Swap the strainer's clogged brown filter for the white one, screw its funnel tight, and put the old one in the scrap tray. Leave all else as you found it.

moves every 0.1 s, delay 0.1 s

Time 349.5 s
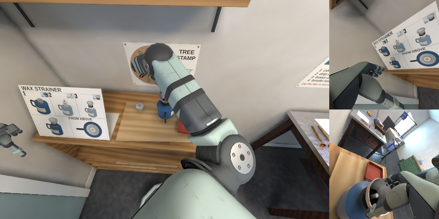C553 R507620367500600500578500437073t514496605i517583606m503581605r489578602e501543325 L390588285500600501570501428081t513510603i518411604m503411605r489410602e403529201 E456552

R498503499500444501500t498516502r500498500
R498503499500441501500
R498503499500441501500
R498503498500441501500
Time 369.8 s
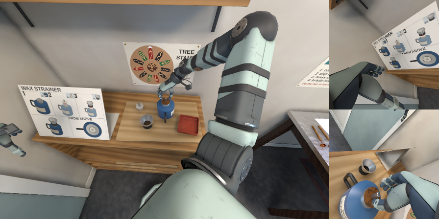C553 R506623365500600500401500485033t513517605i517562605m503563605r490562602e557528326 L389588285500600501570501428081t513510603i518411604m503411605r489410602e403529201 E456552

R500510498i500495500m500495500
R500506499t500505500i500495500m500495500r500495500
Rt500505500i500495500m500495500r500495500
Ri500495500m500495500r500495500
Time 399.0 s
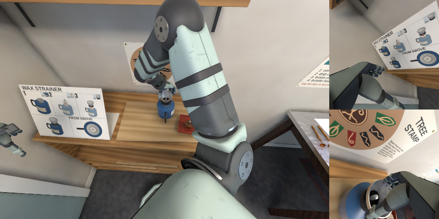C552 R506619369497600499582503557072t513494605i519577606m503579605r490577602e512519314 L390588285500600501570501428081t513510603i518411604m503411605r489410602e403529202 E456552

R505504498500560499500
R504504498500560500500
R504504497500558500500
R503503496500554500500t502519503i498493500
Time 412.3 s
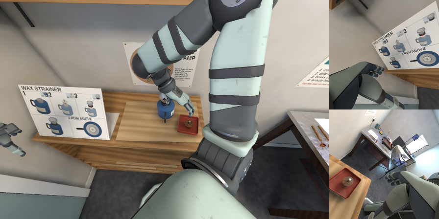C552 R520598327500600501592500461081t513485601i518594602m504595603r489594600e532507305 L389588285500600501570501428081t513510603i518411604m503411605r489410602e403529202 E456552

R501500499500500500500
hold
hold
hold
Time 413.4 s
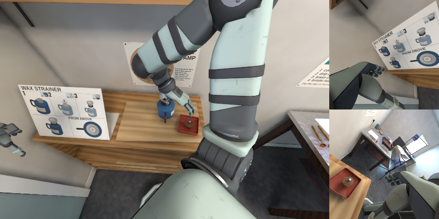C552 R520598327500600501592500461081t513485601i518594602m504595603r489594600e532507305 L390588285500600501570501428081t513510603i518411604m503411605r489410602e403529202 E456552

done
